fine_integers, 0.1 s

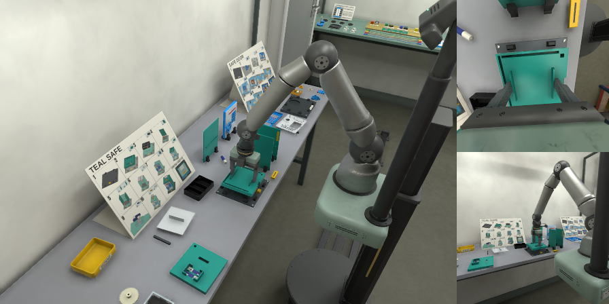R 448 134 67, 0 0 -100, -100 -1 0, 87. Camera 50 1105 989, 35 -71 -61, -89 -46 3
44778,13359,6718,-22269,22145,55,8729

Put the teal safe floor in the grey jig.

44725,13165,5575,-22293,22137,29,7730
